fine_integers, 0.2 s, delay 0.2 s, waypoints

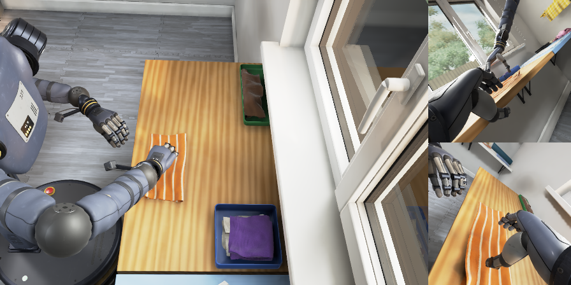R 463 -15 823, 5 21 -98, 24 95 21, 82, tips 15 -2 124, 21 95 126, 3 95 125, -12 96 122, -28 96 106. L 305 102 777, 55 -53 -65, -46 45 -76, 45, tips 15 -17 124, 21 -77 125, 4 -77 125, -13 -77 122, -27 -79 109. Base. Camera 577 -668 1846, 4 59 -80, 100 0 5
46266,-1536,82340,3894,30765,3320,8215,1473,-204,12421,2135,9527,12569,347,9495,12532,-1241,9564,12184,-2782,9599,10640,30546,10232,77729,-10107,23801,-11063,4546,1509,-1662,12441,2115,-7703,12528,352,-7714,12545,-1271,-7742,12156,-2745,-7948,10949,0,0,0

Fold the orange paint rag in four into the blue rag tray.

47224,929,81228,1821,31249,1664,9565,1467,-972,12421,2140,10326,12570,366,10338,12535,-1245,10404,12189,-2785,10291,10323,30143,9675,77241,-10094,23811,-11072,4559,1503,-1639,12440,2108,-7633,12528,359,-7630,12538,-1263,-7677,12159,-2753,-7880,10946,7,1,6
